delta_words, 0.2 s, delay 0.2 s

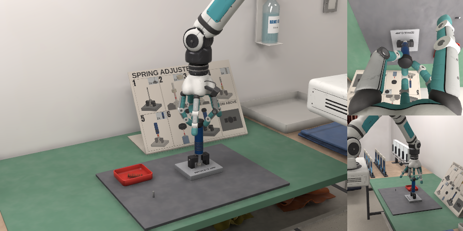R 68 480 1328, 0 100 0, -89 0 46, 30, tips 0 -23 146, 96 -31 142, 13 19 146, -14 18 146, -90 -30 145. Camera 1417, -1 33 94, 100 2 0

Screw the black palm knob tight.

R left 1 near 1 cw 48 close 15t500510495i500500500m498492497r504493497l501501500
